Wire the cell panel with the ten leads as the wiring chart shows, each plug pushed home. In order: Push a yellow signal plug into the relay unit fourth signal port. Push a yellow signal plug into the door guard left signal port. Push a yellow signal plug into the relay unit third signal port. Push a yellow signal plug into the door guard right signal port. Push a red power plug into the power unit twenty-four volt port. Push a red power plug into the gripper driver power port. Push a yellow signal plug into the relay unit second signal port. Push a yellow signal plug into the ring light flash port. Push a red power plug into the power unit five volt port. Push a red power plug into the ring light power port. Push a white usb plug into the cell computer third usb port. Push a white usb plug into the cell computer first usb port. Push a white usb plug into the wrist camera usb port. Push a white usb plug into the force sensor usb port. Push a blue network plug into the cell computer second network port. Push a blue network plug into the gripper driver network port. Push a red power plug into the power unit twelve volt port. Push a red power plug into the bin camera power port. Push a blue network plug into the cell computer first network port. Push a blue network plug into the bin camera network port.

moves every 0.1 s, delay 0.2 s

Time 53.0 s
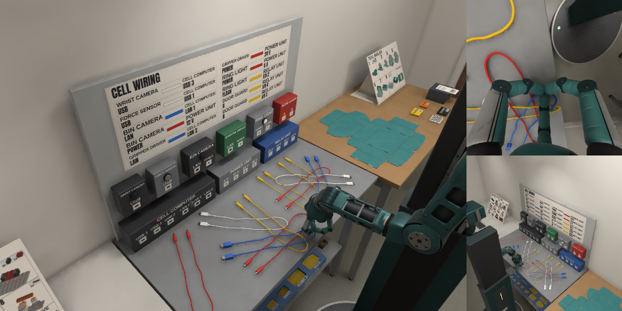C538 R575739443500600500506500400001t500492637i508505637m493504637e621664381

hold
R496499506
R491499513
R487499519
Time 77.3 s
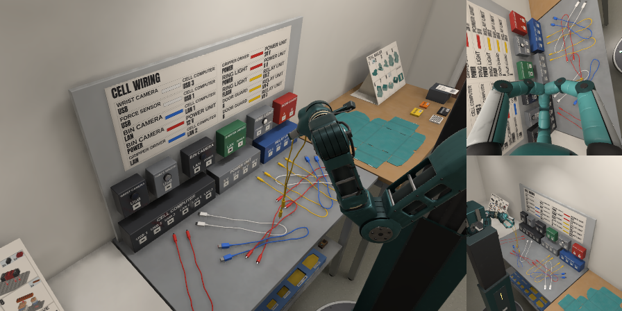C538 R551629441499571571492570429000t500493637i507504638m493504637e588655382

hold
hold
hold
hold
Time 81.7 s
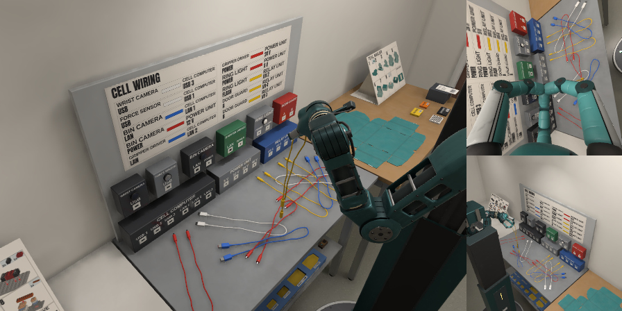C538 R551629441499571571492570429000t500493637i507504638m493504637e588655382

hold
hold
hold
hold
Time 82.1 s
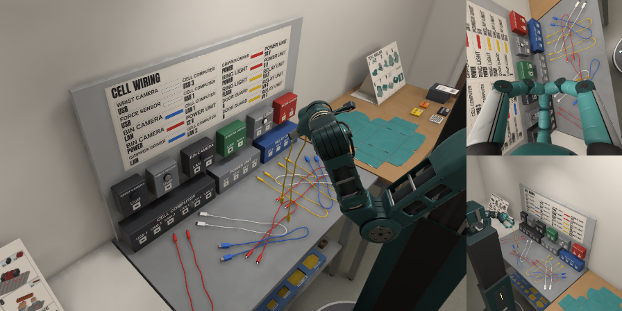C538 R551629441499571571492570429000t500493637i507504638m493504637e588655382

hold
hold
hold
hold
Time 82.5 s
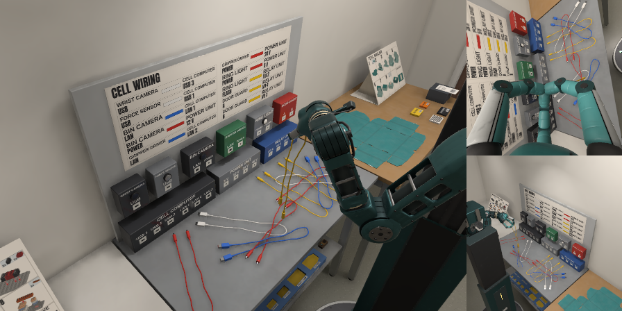C538 R551629441499571571492570429000t500493637i507504638m493504637e588655382

hold
hold
hold
hold
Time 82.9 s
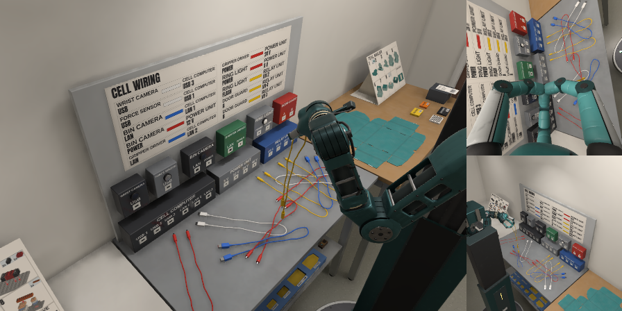C538 R551629441499571571492570429000t500493637i507504638m493504637e588655382

hold
hold
hold
hold
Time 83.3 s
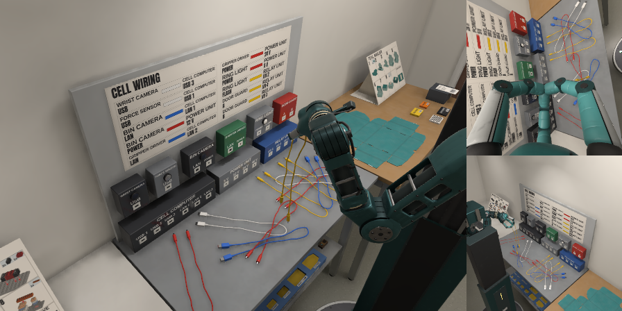C538 R551629441499571571492570429000t500493637i507504638m493504637e588655382

hold
hold
hold
hold
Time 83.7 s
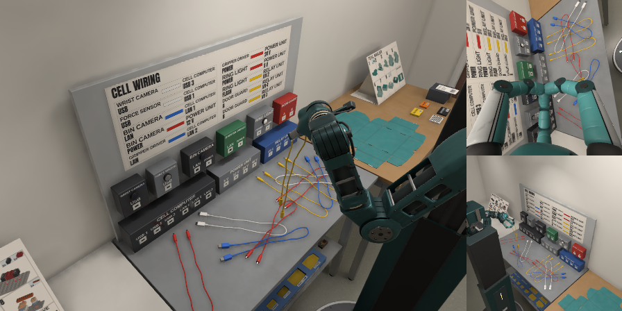C538 R551629441499571571492570429000t500493637i507504638m493504637e588655382

hold
hold
hold
hold
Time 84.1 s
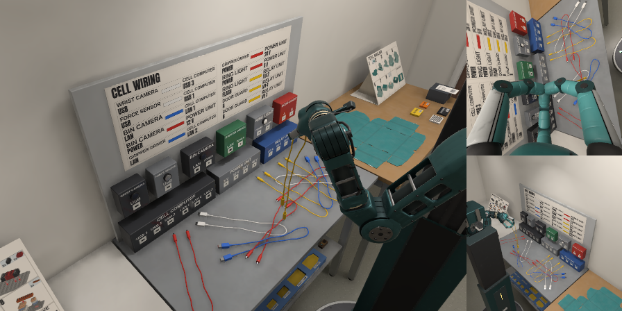C538 R551629441499571571492570429000t500493637i507504638m493504637e588655382

hold
hold
hold
hold
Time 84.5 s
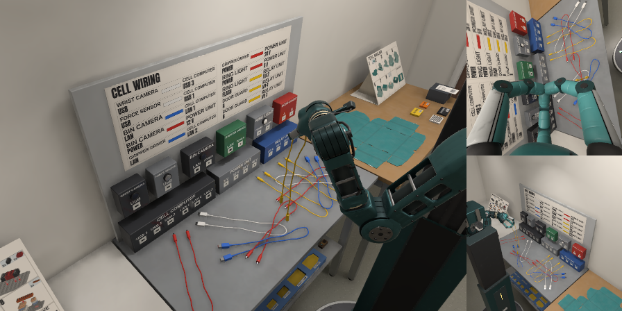C538 R551629441499571571492570429000t500493637i507504638m493504637e588655382

hold
hold
hold
hold
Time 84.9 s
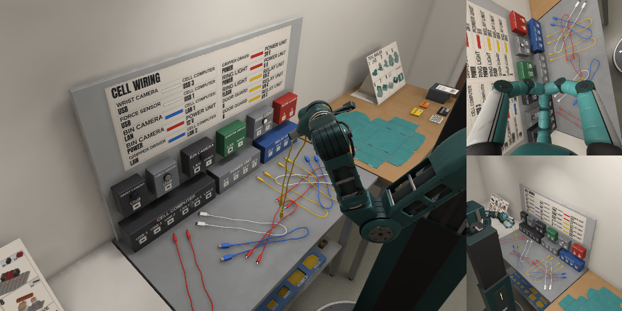C538 R551629441499571571492570429000t500493637i507504638m493504637e588655382

hold
hold
hold
hold
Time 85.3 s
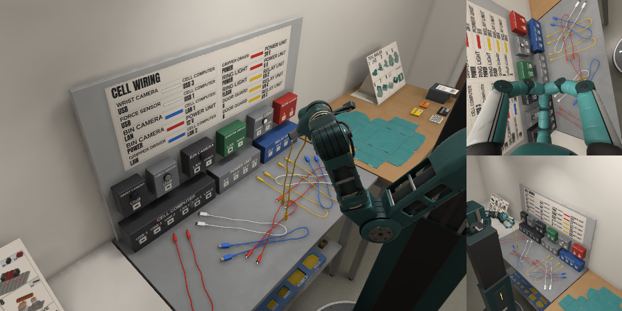C538 R551629441499571571492570429000t500493637i507504638m493504637e588655382

hold
hold
hold
hold
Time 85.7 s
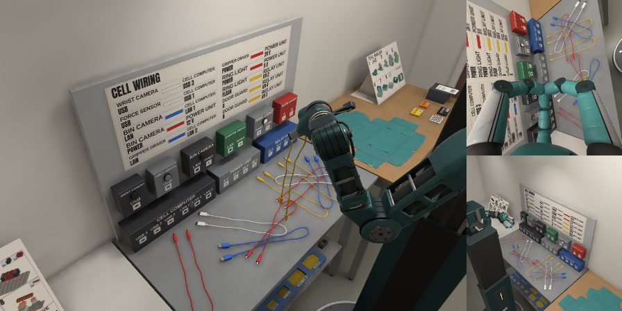C538 R551629441499571571492570429000t500493637i507504638m493504637e588655382

hold
hold
hold
hold
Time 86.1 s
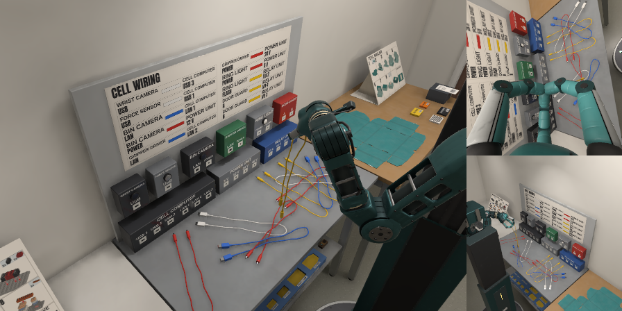C538 R551629441499571571492570429000t500493637i507504638m493504637e588655382

hold
hold
hold
hold
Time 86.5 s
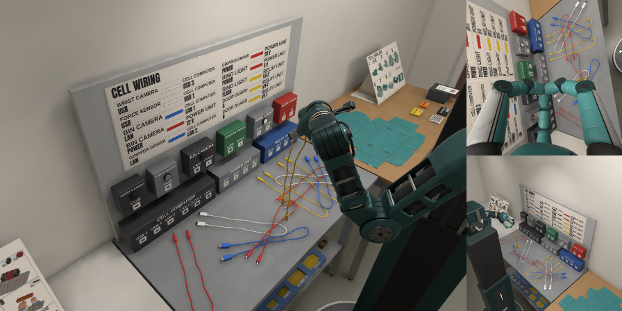C538 R551629441499571571492570429000t500493637i507504638m493504637e588655382

hold
hold
hold
hold
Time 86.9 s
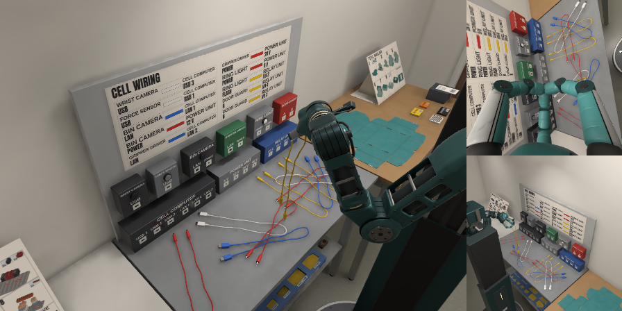C538 R551629441499571571492570429000t500493637i507504638m493504637e588655382

hold
hold
hold
hold
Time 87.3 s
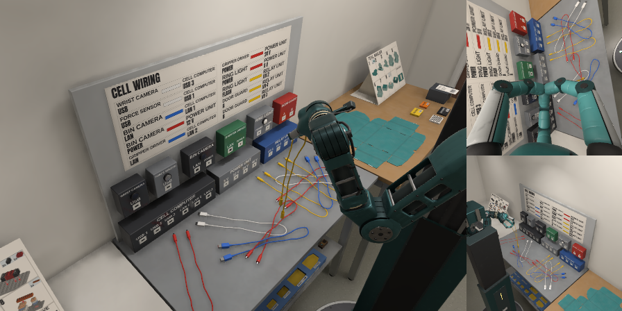C538 R551629441499571571492570429000t500493637i507504638m493504637e588655382

hold
hold
hold
hold
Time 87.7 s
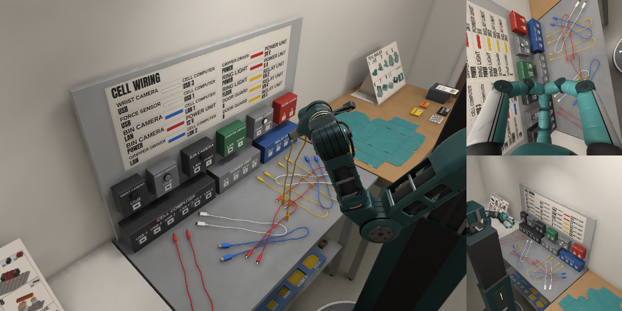C538 R551629441499571571492570429000t500493637i507504638m493504637e588655382

hold
hold
hold
hold
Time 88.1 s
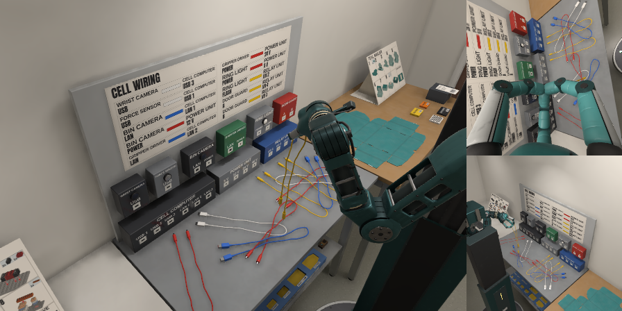C538 R551629441499571571492570429000t500493637i507504638m493504637e588655382

hold
hold
hold
hold
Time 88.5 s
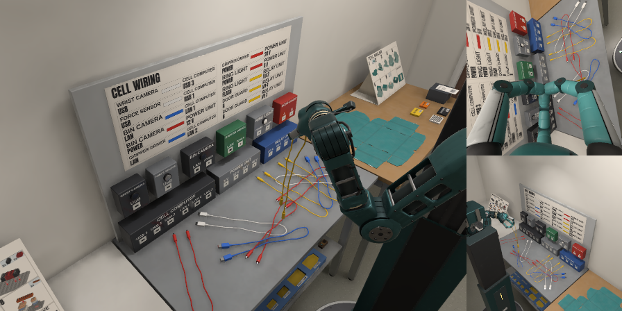C538 R551629441499571571492570429000t500493637i507504638m493504637e588655382

hold
R494501505500500502500
R487502512499500504500
R480503520497500507500
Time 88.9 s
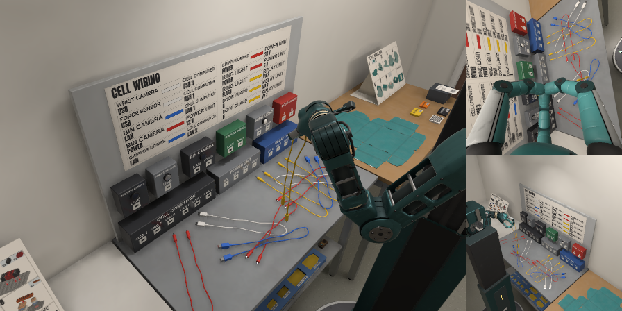C538 R551629441499571571492570429000t500493637i507504638m493504637e588655382

R474504526496501511500
R471505529495501514500
R472504529494501516500
R474503526493503517500
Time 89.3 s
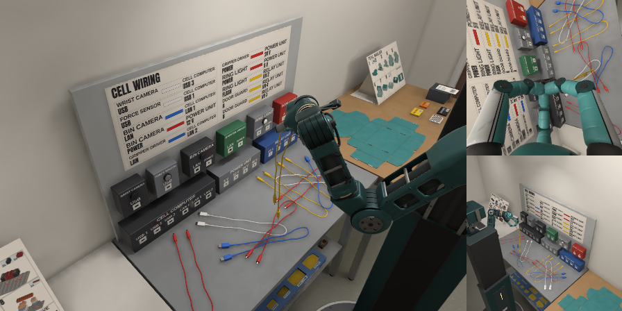C538 R541631450490574567483565426000t500493637i507504638m493504637e584652387

R476503523493504516500
R478503522493504516500
R479503522493504516500
R480503521493505515500
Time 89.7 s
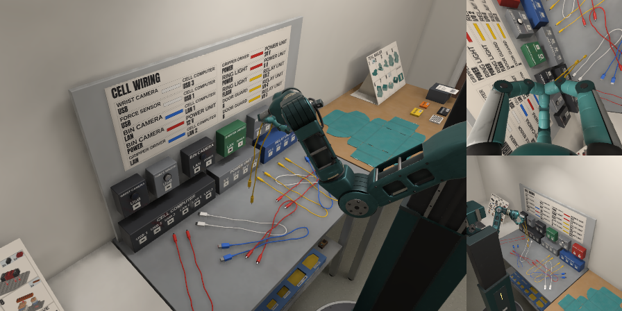C538 R529633461476577559465550421000t500493637i507504638m493504637e579647395

R480503520493507515500
R480503520493507515500
R480503520493507514500
R480504520492508513500
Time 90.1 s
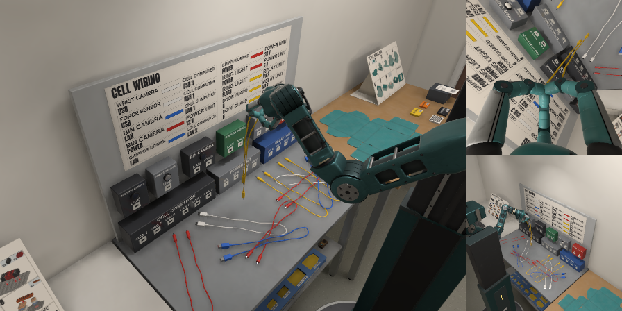C538 R519635470463576553448531420000t500494637i507504638m492504637e575641402

R480504520493509513500
R481503518494508512500
R483502516495507510500
R486502514496506508500
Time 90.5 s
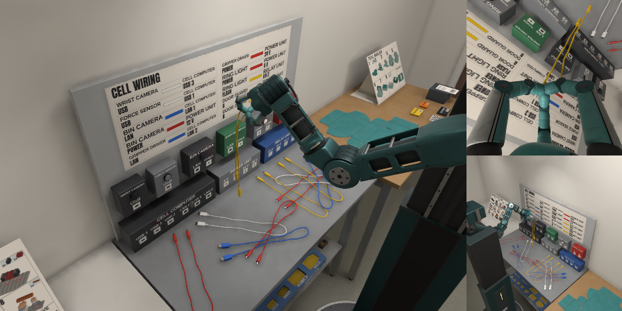C538 R510637479455574550435511425000t500494637i507504638m492505637e571635408

R487502512496506507500
R487502513496505506500
R486502514497505506500
R487502512498504505500
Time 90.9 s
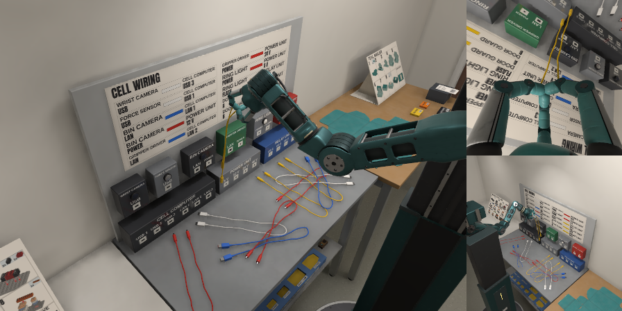C538 R503638485451572549427497431000t500494637i507504638m492505637e568628413

R490502509498503503500
R500506503
R509512496500500501500
R518523491
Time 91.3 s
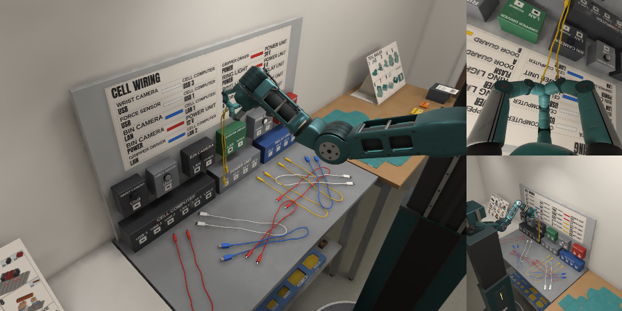C538 R498639490450571549424490436000t500494637i507504638m492505637e565621416

R524529489
R527533488500500499500
R527534489499500498500
R527534489497500497500
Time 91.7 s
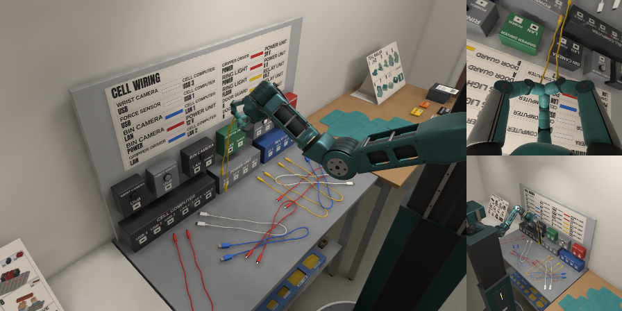C538 R506650486449571549424490436000t500494637i507504638m492505637e571631413

R527534489495500496500
R526534489494500494500m519489483
R526534489493500493500
R526533489493500493500
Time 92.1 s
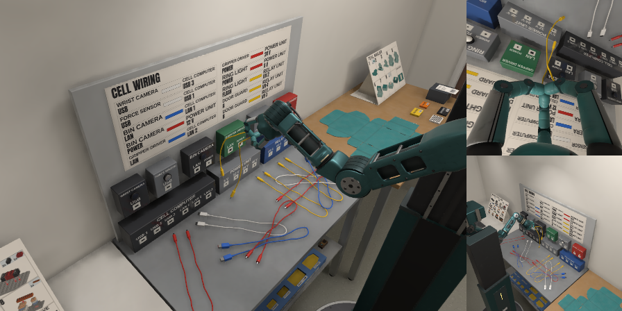C538 R518665481453576545424491436000t500493638i507504638m492505638e581643408

R526533489493500493500
R526534488493500493500
R527534489493501493500
R527533489493501493500
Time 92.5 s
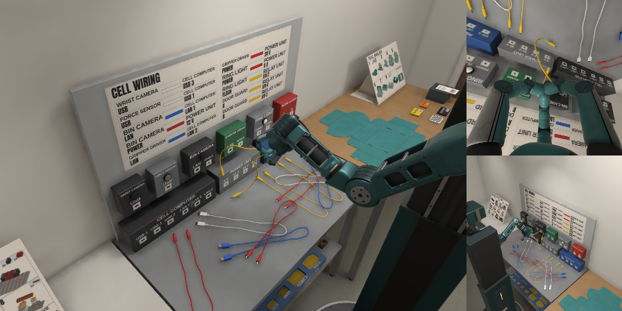C538 R530680476462585537423493437000t500493638i507504638m492505638e588648406

R526534489493500493500
R526534489493500493500
R526533489493500493500
R526533489493500493500
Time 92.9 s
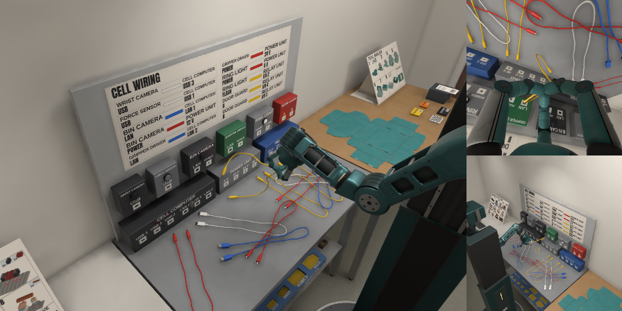C538 R542695471471591528422494438000t500493638i507504638m492505638e594653403

R526534489493500493500
R527534489493500493500
R526533489493500493500
R526534489493500493500
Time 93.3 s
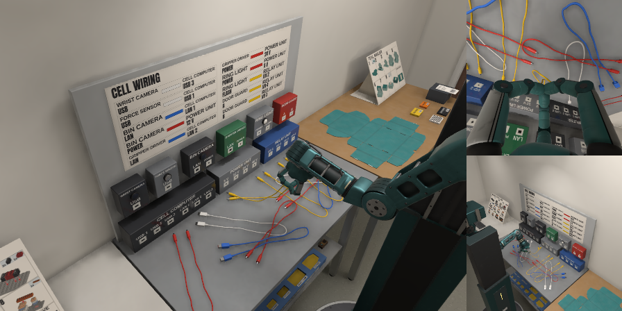C538 R554710467481597518421496439000t500493638i507504638m492505638e599655401

R526534489493500493500
R526534489493500493500
R526534489494500494500
R526533489495500495500
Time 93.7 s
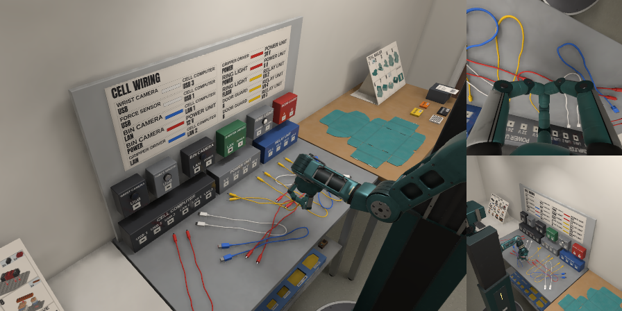C538 R566725462492599508421498439000t500493638i507504638m492505637e602657400

R526532489496500495500
R522527491498500497500
R516520493499500499500m519489484
R509511496t500504498i492495494m509495495
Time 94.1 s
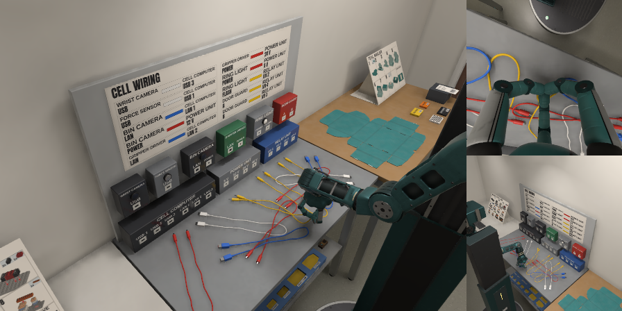C538 R578740457500600500421500439000t500493638i507504638m492505637e604657400

Rt500482510i516509510m485508511
Rt500465514i531518512m467519515
Rt500460512i537522512m463521512
Rt500473505i526515506m475514505
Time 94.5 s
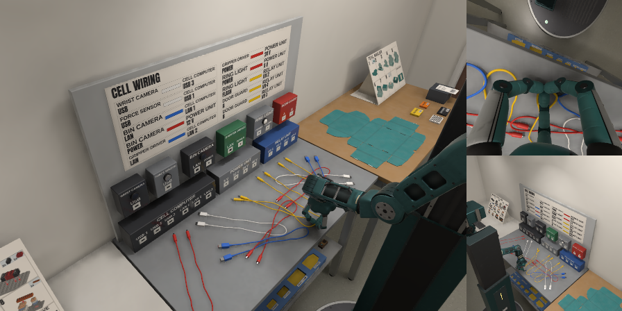C538 R581744456500600500421500439012t500485644i512507643m487507643e606658400

Rt500486501m486508501
Rt500482501
Rt500480500m498501500
Rt500489500
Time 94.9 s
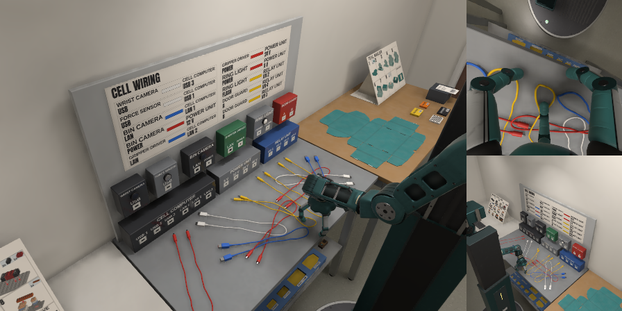C538 R581743456500600500421500439082t500451652i543525652m457525652e606658399

Rt500504499
Rt500509500
Rt500508500
Rt500506500
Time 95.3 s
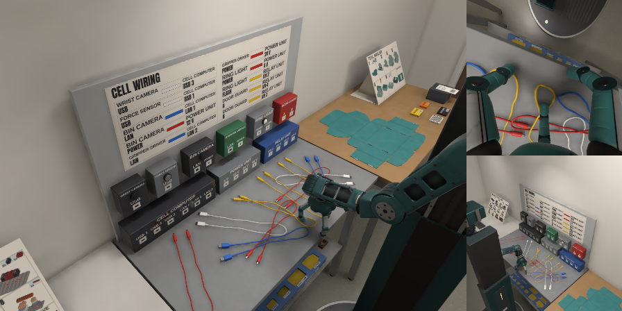C538 R581743456500600500421500439090t500440652i544525652m456525652e606658399

Rt500505500
Rt500508500i490494499m511494499
Rt500502500i501500500m500500501
hold
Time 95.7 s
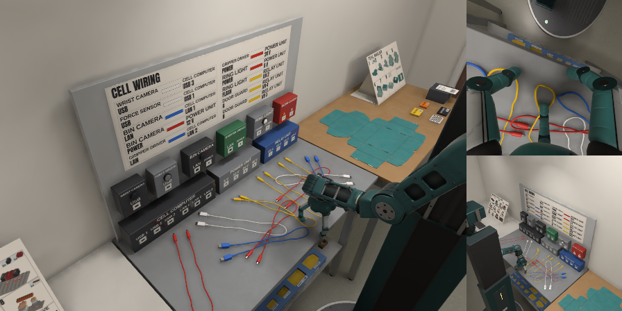C538 R581743456500600500421500439085t500448652i544525652m456525652e606658399

hold
R499501500i504502501m494503501
R497496501
R494489502i504502501m495503500
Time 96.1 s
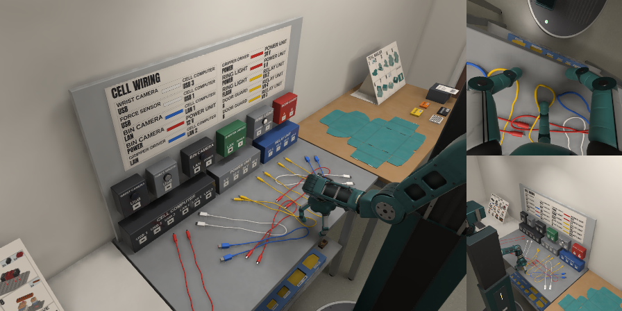C538 R581743456500600500421500439081t500450652i542524652m459524652e606658400

R494476502i501500500m499501500
R498466501i499500500m501500500
R500463500
R501466499
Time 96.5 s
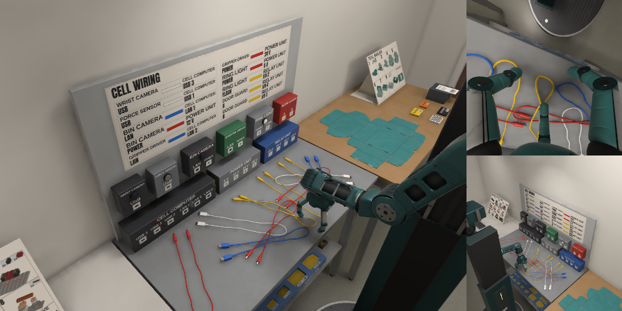C538 R579736456500600500421500439087t500450652i545526653m454526653e606658399

R500475499
R500485500
R500493501
hold
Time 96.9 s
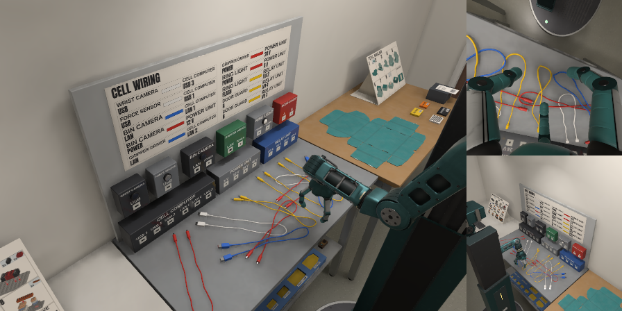C538 R579723456500600500421500439085t500450652i545526653m455526653e609660396

R500499500
Rt500503500i498499499m502499499
Rt500508497i493496498m507496498
Rt500512492i490494493m510494493
Rt500511489i490494490m510494490
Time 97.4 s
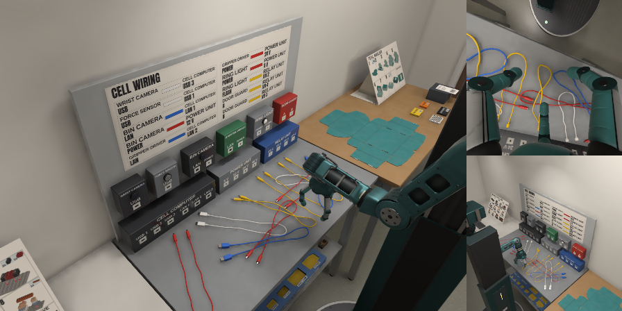C538 R579722456500600500421500439084t500450652i544525653m456525653e609660396

Rt500512487i490494486m510494486
Rt500511492i490494490m510494490
Ri490494494m510494494
Ri491495498m509495498
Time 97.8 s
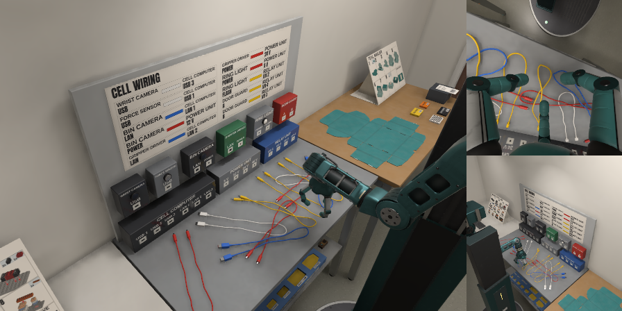C538 R579722456500600500421500439055t500465641i531518642m469518642e609660396

Ri495497500m505497500
Rt500502499i496498500m504497500
Rt500505499i496498500m504498500
Rt500506500
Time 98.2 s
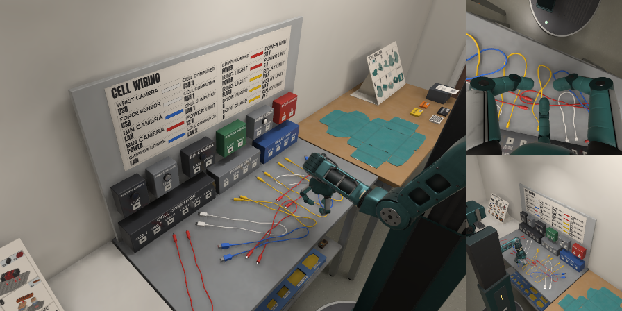C538 R579722456500600500421500439033t500473637i521512636m479512636e609660396

Ri498499500
Rt500499500
Rt500501499i496498498m504498498
Rt500502500i500500501m500500501
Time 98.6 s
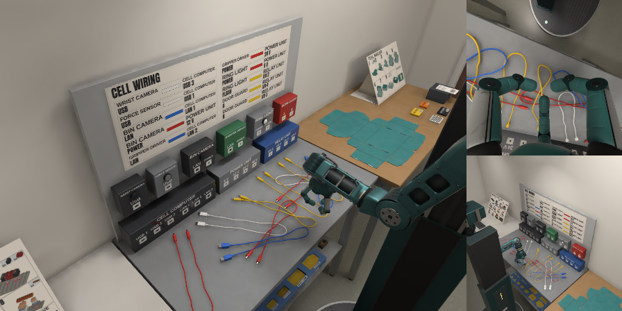C538 R579722456500600500421500439024t500478637i517510636m483510636e609660396

Rt500502499i498499499m502499499
Rt500501501i502501501m498501501
Rt500501500
hold
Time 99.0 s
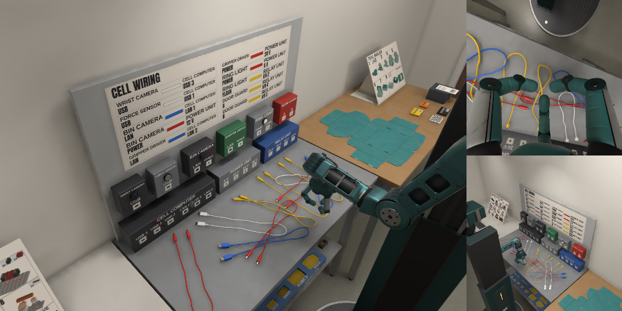C538 R579722456500600500421500439022t500480636i516510636m484509636e609660396

hold
R500495500
R500488500
R500479500
R500472500
R500469500
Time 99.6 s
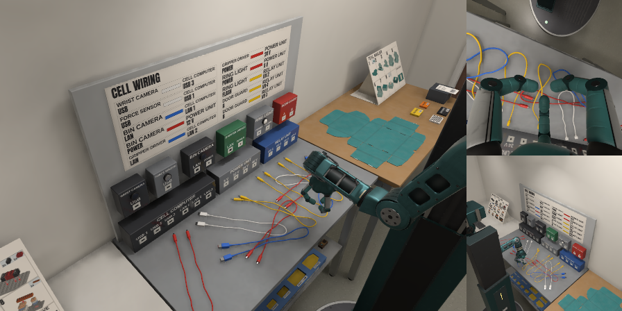C538 R579719456500600500421500439023t500480636i517510637m483510637e609660396

R500471500
R500479500
R500488500
R500494500
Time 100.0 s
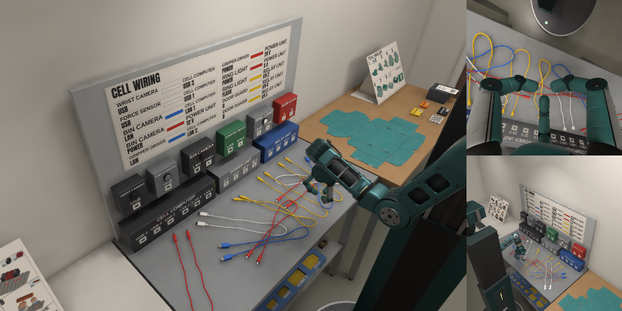C538 R579707456500600500421500439023t500480636i517510637m483510637e608659397

hold
hold
hold
R500503500
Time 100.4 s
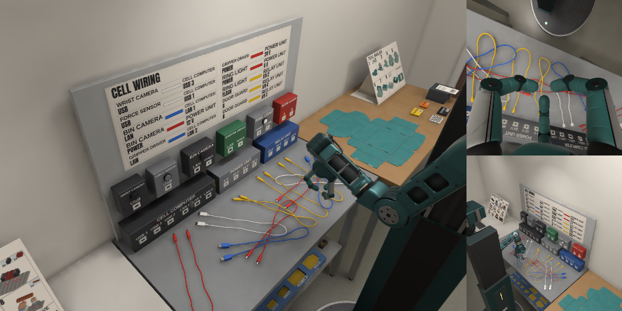C538 R579703456500600500421500439023t500480636i517510637m483510637e608659397

R500509500e500508500
R500516500e500517500
R500522500e500522499
R500526500e501522499
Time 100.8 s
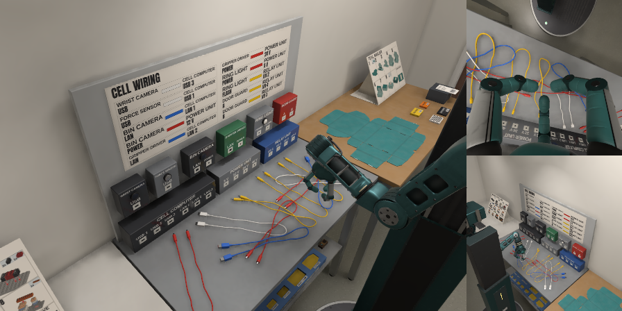C538 R579706456500600500421500439023t500480636i517510637m483510637e608660397

R500524500e501521499
R500521500e500520500
R500519500e500520500
R500515500e500520500
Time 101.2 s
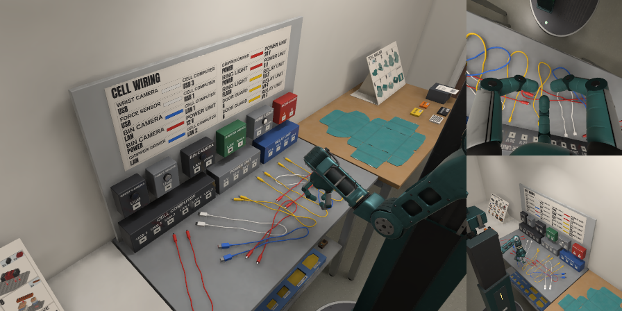C538 R579717456500600500421500439023t500480636i517510637m483510637e608670397

R500508500e499514501
R500502500
hold
hold
